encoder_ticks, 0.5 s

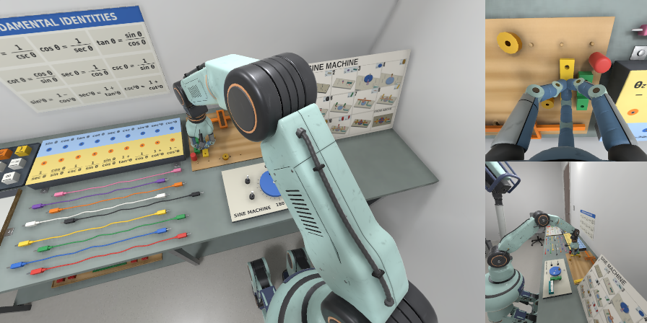R joints -22 41 75 -5 54 -35, 539 228 29, 1 1 -100, 51 86 1, 0, tips 0 -6 147, 6 4 147, -6 4 147. Torso joints 199. Base. Camera 44 193 635, 53 -13 -84, -24 -97 0
1797,2517,2898,1995,2660,1654,0,0,-6,147,6,4,147,-6,4,147,199,0,0,2048

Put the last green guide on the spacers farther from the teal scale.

1810,2494,2952,1995,2631,1642,1,0,6,140,-9,-5,138,9,-5,138,199,0,0,2048
